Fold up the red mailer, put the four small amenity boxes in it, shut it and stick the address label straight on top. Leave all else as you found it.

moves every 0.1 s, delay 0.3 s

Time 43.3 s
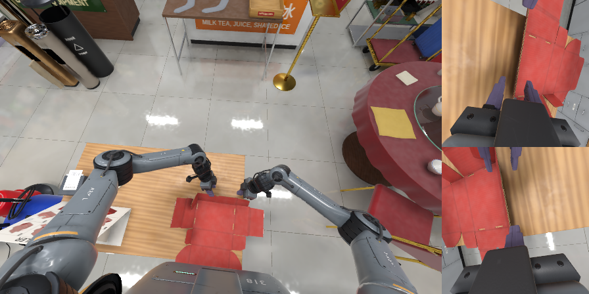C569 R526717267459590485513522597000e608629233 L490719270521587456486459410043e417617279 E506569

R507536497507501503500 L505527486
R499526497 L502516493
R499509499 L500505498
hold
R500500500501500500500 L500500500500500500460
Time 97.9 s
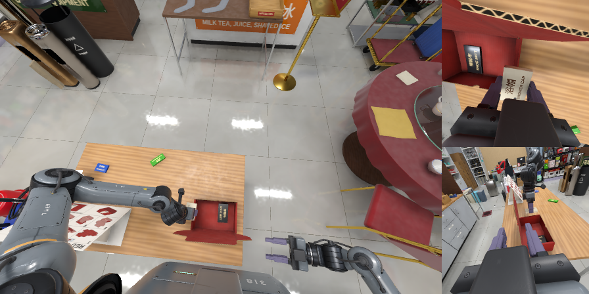C569 R543666215404526506506500600042e617603151 L465712243513599499402513513053e387613264 E506569

L508545496501499508500
L501546499500500508500
L498538500500500505500
L498527501501500502517
L499514501
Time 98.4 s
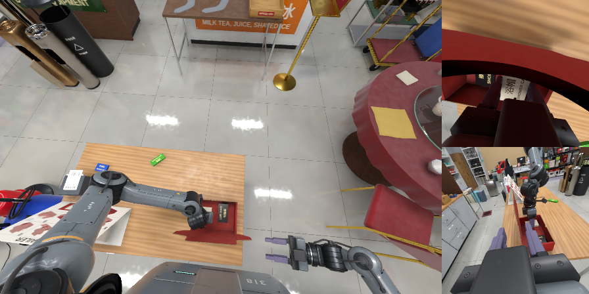C569 R543666215404526506506500600042e617603151 L482728239505600500400505507053e410629264 E506569

L500504500500500500500
L500500500
hold
hold
hold
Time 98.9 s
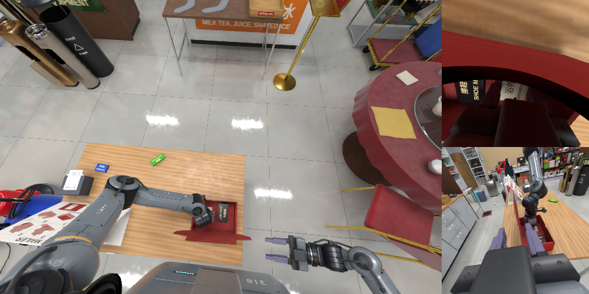C569 R543666215404526506506500600042e617603151 L481741239500600500400500507053e416633262 E506569

hold
hold
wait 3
L500483500500500499500e495495506
L501464500499500498500
L501454501499500494500
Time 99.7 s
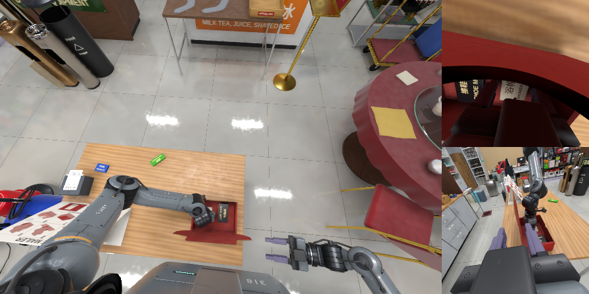C569 R543666215404526506506500600042e617603150 L481741239500600500400500507070e416633262 E506569

L499451501500499491510
L486457506500497492500
L473466512500494495500
L461480517500492498500
L453492519500491500500
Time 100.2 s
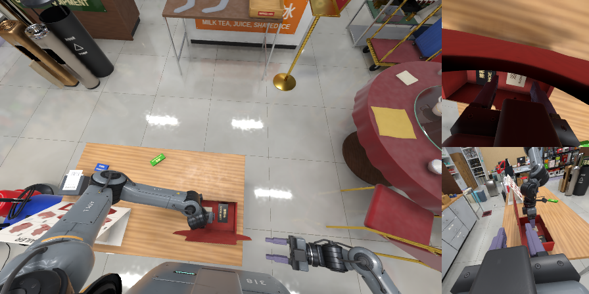C569 R543666215404526506506500600042e617603150 L481721239509600500401509506070e406626266 E506569

L449497520500491501500
L449497521500490502500
L450497521500490502500e466468482
L450496520501490502500e470469480
L450494520501489502500e472470478
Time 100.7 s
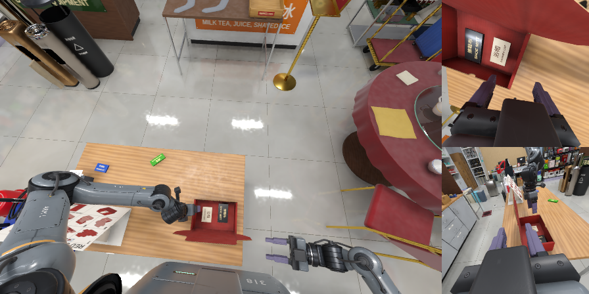C569 R543666215404526506506500600042e617603150 L459711248512599502401512492080e381610260 E506569

L450493520500489502500
L450492521500489502500
L451490520501488502500
L451489519501488502500
L451489520500488502500
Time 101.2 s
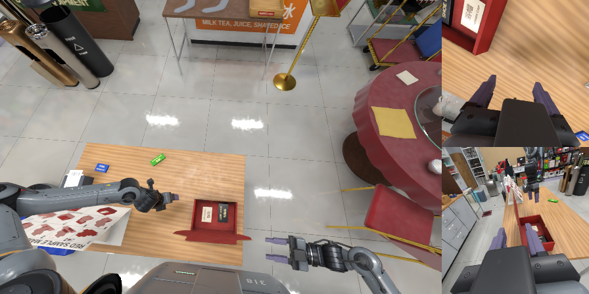C569 R543666215404526506506500600042e617603150 L431708259508600504405509472080e364593248 E506569

L451489520500487502500
L451489520501487503500
L451489519501488503500
L451489520500488502500
L451489520500488502500
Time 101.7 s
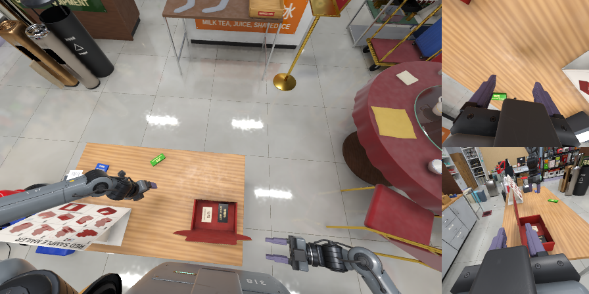C569 R543666215404526506506500600042e617603150 L404702271503600506414506450080e356580236 E506569

L451488520501487502500
L451488519501487503500
L451489519500488503500
L452489520500488502500
L451488520501488502500
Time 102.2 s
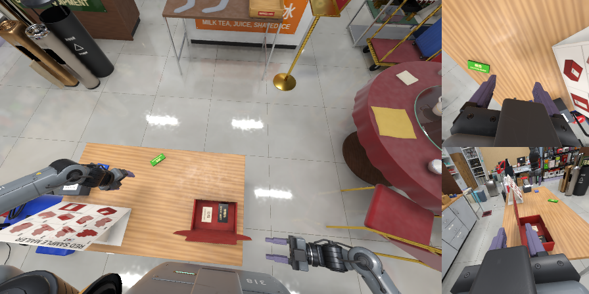C569 R543666215404526506506500600042e617603150 L376696282497600507428503430080e354573230 E506569

L451488519501488503500
L452489519500487503500
L452489519500487502500
L451489519501488502500
L450489519501488503500e506506524
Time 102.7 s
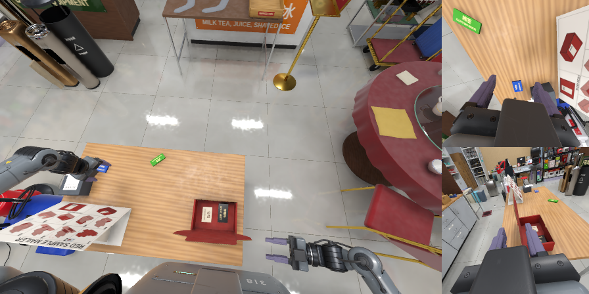C569 R543666215404526506506500600042e617603150 L348689292491599507447501415080e354573231 E506569

L452489520500488503500
L454488520500488503500
L458492515500489502500
L471494511501493502500
L488496505
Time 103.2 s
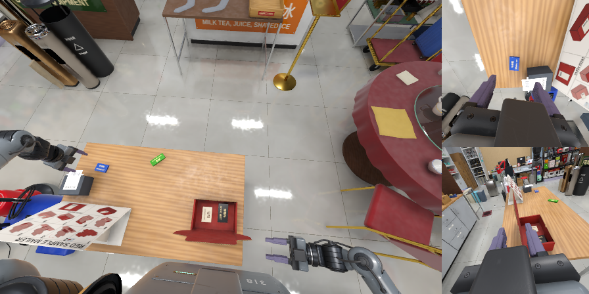C569 R543666215404526506506500600042e617603150 L321683303486599505469500405080e358577242 E506569

hold
L499501500
hold
hold
R500502500 L500502500
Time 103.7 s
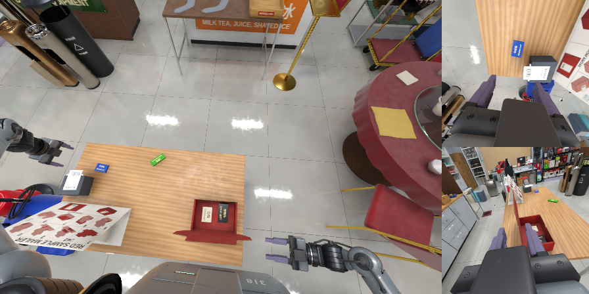C569 R543666215404526506506500600042e617603150 L308680308483599504479500402080e363581253 E506569

R500507500e499507500 L500507500e500504501
R500513500e499514499 L501513500e500511501
R500518500e500518500 L501518500e500517501
R500523500e501521502 L500523499500499500500e502521503
R500522500e501520501 L500522500e502521502
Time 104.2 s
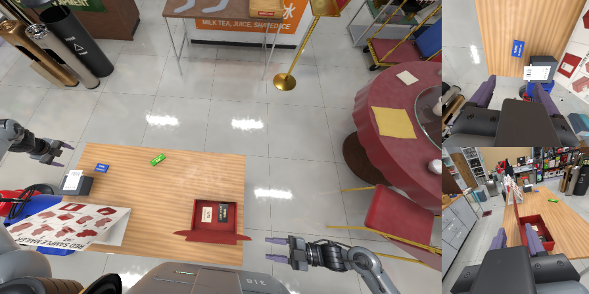C569 R543667215404526506506500600042e616604151 L308681308483598504479500402080e364581254 E506569

R500519500e500519500 L499519500e500519500
R500518500e500519500 L499518500e500519500
R500519500e500519500 L500519500e500519500
R500519500e500518500 L500518500e500518500
R500517500e500517499 L500517500e500517500
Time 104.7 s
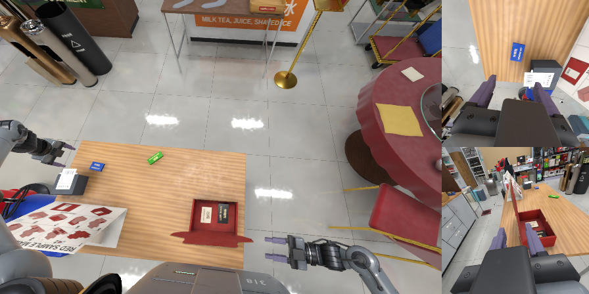C569 R543668215404526506506500600042e616604151 L308682308483598503480500402080e364582255 E506569

R500518500e500518500 L500518500e500518500
R500519500e500519500 L500519500e500519500
R500518500e500519500 L500518500e500519500
R500517500e500518499 L500517500e499518499
R500518500e500518499 L500518500e499518499
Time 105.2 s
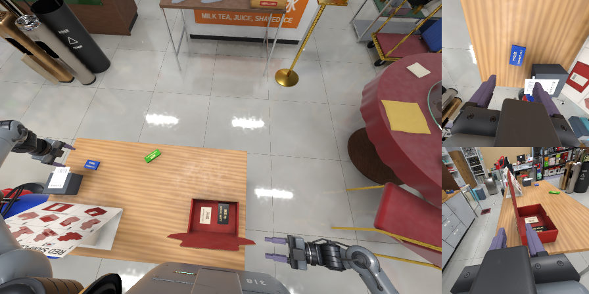C569 R543668215404526506506500600042e616604151 L308682308483598504480500402080e364582255 E506569

R500520500e500519500 L500520500e500519500
R500518500e500518500 L500518500e500518500
R500513500e500515498 L500513500e498515498
R500506499e500509497 Le498508498
L500501500
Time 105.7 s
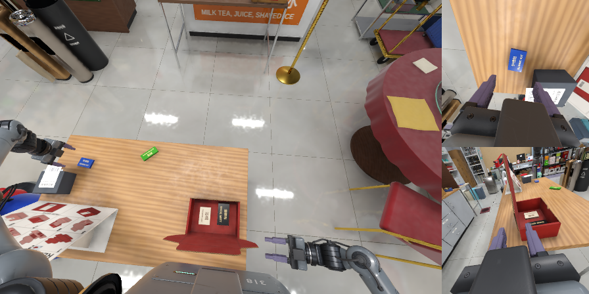C569 R543668215404526506506500600042e616604151 L308682308483598504480500402080e364582255 E506569

hold
R500501501
hold
L500501500500500500496
L501514500
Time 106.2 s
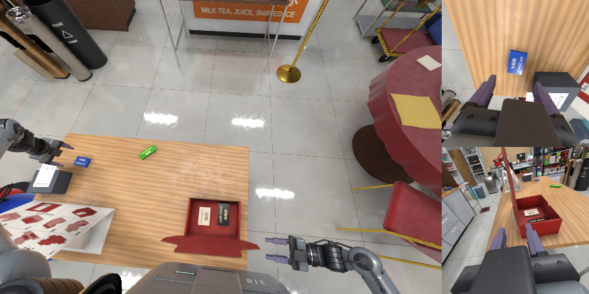C569 R543666215404526506506500600042e616603150 L308680308483598504480500402080e363581254 E506569

L502532500500501500500
L503539500
L502538499500500500500
L499533499e531540519
L499528500e528538511
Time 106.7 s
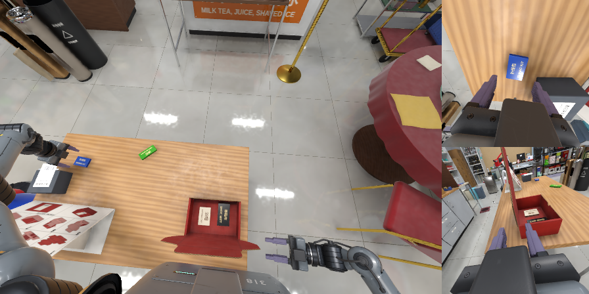C569 R543666215404526506506500600042e616604150 L309690308483599503479500402076e366585257 E506569

L500518501e516524503
L500507501
hold
L499499501500500500460
L500500500500500500460
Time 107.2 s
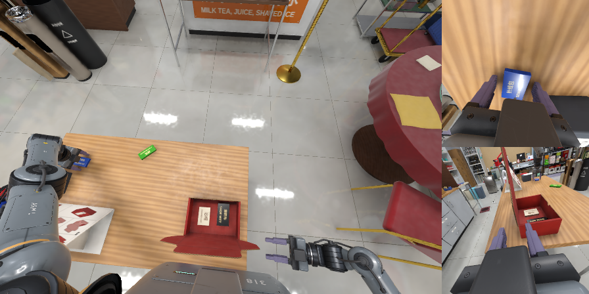C569 R543666215404526506506500600042e616603150 L309704308484599503479500402076e379604264 E506569

L500500500500500500460
hold
L500500500
L500500500500500500467
hold
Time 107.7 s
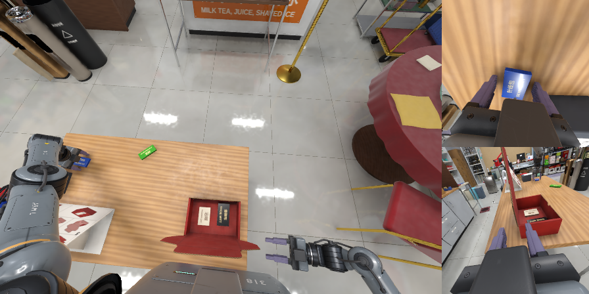C569 R543666215404526506506500600042e616603150 L309704308483599503479500402075e380604264 E506569

hold
hold
L500494500e492488499
L500485500e481472496
L499484500e482475494
Le492490497
